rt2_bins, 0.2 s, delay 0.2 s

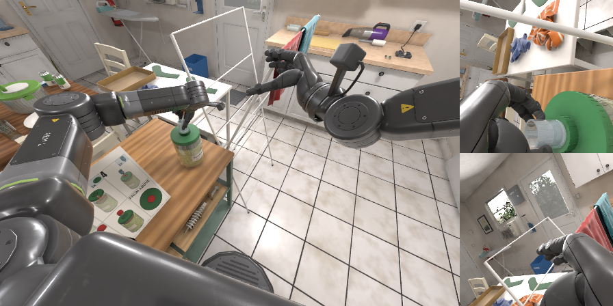R 451 67 531, 25 93 -27, 93 -15 33, 96, tips 15 -12 123, 21 106 124, 4 106 125, -13 107 122, -28 104 102. L 527 374 242, -23 36 -91, -84 -55 0, 30, tips 15 -24 124, 24 -69 124, 6 -70 125, -10 -43 56, -22 -42 51. Base. Camera 64 23 703, 61 19 -77, 29 -96 0

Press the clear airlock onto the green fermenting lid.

0 128 128 128 128 128 128 0 128 128 128 128 128 128 128 128 128 128 128 128 128 128 128 128 128 129 128 128 128 215 128 128 128 128 128 128 128 128 128 128 128 128 128 128 128 128 128 128
